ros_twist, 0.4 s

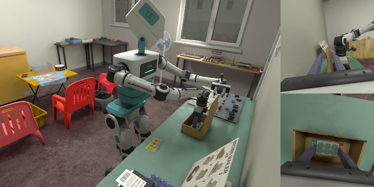R 516 100 811, 0 1 -100, -1 100 1, 92. L 584 225 1029, 15 -99 0, -99 -15 0, 40. Base. Camera 764 -951 1520, -52 73 -44, 80 60 5

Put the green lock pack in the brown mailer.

right_twist: {linear: {x: -0.001, y: 0.001, z: 0.000}, angular: {x: 0.00, y: 0.00, z: 0.00}}
right_gripper: {position: 0.114}
left_twist: {linear: {x: 0.000, y: 0.000, z: 0.000}, angular: {x: 0.00, y: 0.00, z: 0.00}}
left_gripper: {position: 0.040}
cmd_vel: {linear: {x: 0.000, y: 0.000}, angular: {z: 0.000}}
